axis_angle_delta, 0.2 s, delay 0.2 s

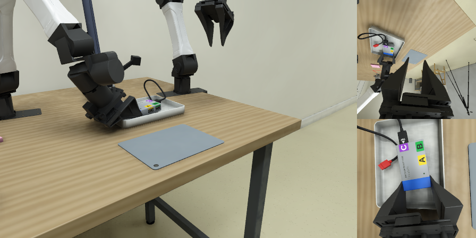R 258 21 24, -18 53 -83, 95 31 -1, 60. L 263 302 202, 30 -35 -89, 86 50 10, 36. Camera 949 -218 263, -82 46 -34, 49 87 1

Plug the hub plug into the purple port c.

right position: 0.0 0.6 -0.3; rotation: -0.88 -0.47 0.03 3.4; gripper: 5.0
left position: 0.0 0.0 0.0; rotation: -0.01 0.37 0.93 0.1
